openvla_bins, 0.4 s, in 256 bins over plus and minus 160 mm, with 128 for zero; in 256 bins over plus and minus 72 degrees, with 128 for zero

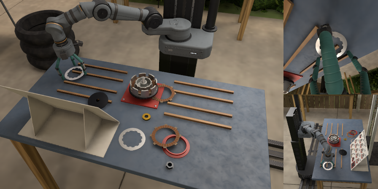R -380 -124 1387, 14 70 70, -94 -14 32, 128. Base. Camera 893, -2 -71 -70

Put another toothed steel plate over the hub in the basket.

128 128 129 128 128 128 208 128 128 128
